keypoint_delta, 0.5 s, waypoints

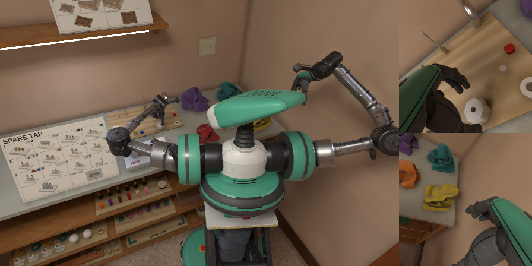R 434 533 868, 0 100 0, -5 0 100, 96, tips 15 -12 123, 21 106 124, 4 106 125, -13 107 122, -28 104 102. L -234 856 1103, 0 100 0, 45 0 -89, 60, tips 15 -9 125, 24 -84 125, 7 -84 126, -10 -40 66, -21 -39 60. Base. Camera 920, 0 66 75, 100 0 0

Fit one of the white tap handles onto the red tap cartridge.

R500500500t500500500 L498531496503499497499499505t500500500i500500500m500500500r500500500l500500500 B500500500
